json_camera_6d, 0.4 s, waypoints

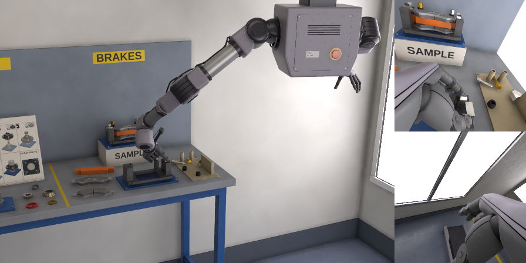R 781 -224 2685, -1 94 33, 87 17 -46, 96, tips 15 -12 123, 26 105 124, 5 106 125, -16 106 122, -40 102 103. L -147 122 2328, 63 58 52, 56 13 -82, 14, tips 14 -26 124, 22 -64 126, 5 -45 63, -12 -43 56, -28 -41 50. Base. Camera 1783, 1 -95 -31
{"right": {"position": [0.781, -0.224, 2.685], "rotation": [0.493, -0.287, 0.821, 0.870, 0.169, -0.463], "gripper": 0.096, "thumb": [0.015, -0.012, 0.123], "index": [0.026, 0.105, 0.124], "middle": [0.005, 0.106, 0.125], "ring": [-0.016, 0.106, 0.122], "little": [-0.040, 0.102, 0.103]}, "left": {"position": [-0.147, 0.122, 2.328], "rotation": [0.549, -0.801, 0.241, 0.555, 0.133, -0.821], "gripper": 0.014, "thumb": [0.014, -0.026, 0.124], "index": [0.022, -0.064, 0.126], "middle": [0.005, -0.045, 0.063], "ring": [-0.012, -0.043, 0.056], "little": [-0.028, -0.041, 0.050]}, "base": [0.000, 0.000, 0.000]}

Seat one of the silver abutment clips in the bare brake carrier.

{"right": {"position": [0.781, -0.224, 2.685], "rotation": [0.493, -0.286, 0.821, 0.870, 0.169, -0.463], "gripper": 0.096, "thumb": [0.015, -0.012, 0.123], "index": [0.026, 0.105, 0.124], "middle": [0.005, 0.106, 0.125], "ring": [-0.016, 0.106, 0.122], "little": [-0.040, 0.102, 0.103]}, "left": {"position": [-0.147, 0.121, 2.328], "rotation": [0.548, -0.801, 0.241, 0.555, 0.133, -0.821], "gripper": 0.026, "thumb": [0.016, -0.016, 0.124], "index": [0.023, -0.076, 0.125], "middle": [0.005, -0.044, 0.069], "ring": [-0.012, -0.042, 0.061], "little": [-0.028, -0.040, 0.054]}, "base": [0.000, 0.000, 0.000]}
